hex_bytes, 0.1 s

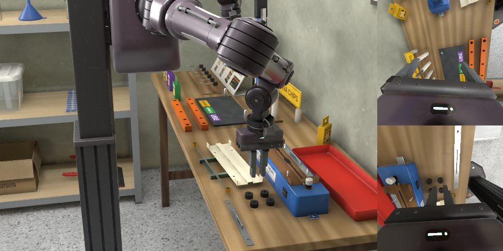R 175 614 1162, 0 100 0, -98 0 -20, 15. L 175 446 1744, 21 98 -7, -97 21 7, 110. Base. Camera 726, 0 38 92, 100 1 0

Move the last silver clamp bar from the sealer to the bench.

755722804800800800DCF800800800800800800000800800800
